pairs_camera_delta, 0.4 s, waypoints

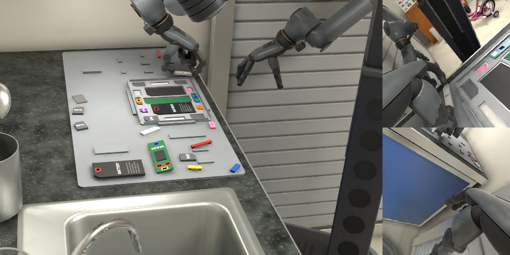R 205 -134 1901, -5 88 48, -99 -12 11, 96, tips 17 -13 122, 29 106 123, 6 107 125, -18 107 121. L -23 -151 1764, -5 87 49, -99 1 -12, 26, tips 17 -17 108, 27 -75 109, 6 -43 70, -13 -40 62. Camera 1546, 5 -88 -48

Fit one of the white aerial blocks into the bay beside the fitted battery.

R: position x=+0 y=+0 z=+0 thumb thumb_x=+0 thumb_y=+0 thumb_z=+0 index index_x=+0 index_y=+0 index_z=+0 middle middle_x=+0 middle_y=+0 middle_z=+0 ring ring_x=+0 ring_y=+0 ring_z=+0 | L: position x=-2 y=+1 z=-45 rotation rx=+1.8 ry=-25.9 rz=-13.7 grip=-15 thumb thumb_x=+1 thumb_y=-5 thumb_z=-1 index index_x=+0 index_y=+5 index_z=-1 middle middle_x=+0 middle_y=+0 middle_z=-4 ring ring_x=+0 ring_y=+0 ring_z=-4
